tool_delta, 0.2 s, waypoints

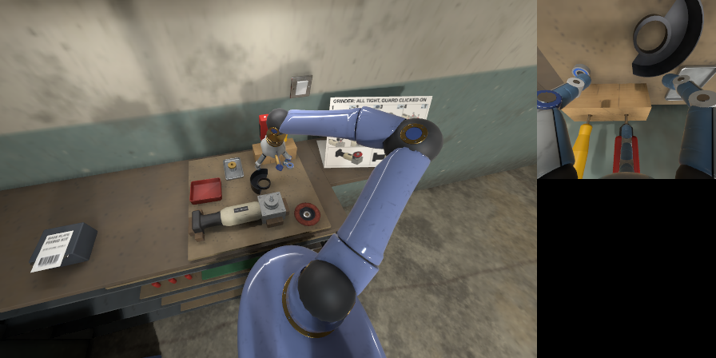R 7 586 573, -9 94 33, -95 -18 25, 110, tips 0 -63 146, 54 31 146, -55 32 147. Base. Head -14 52. Camera 695, 0 78 62, 100 0 0

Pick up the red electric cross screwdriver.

R500500500500500500501t500501500i500500500m499501500 B500500500 E499500
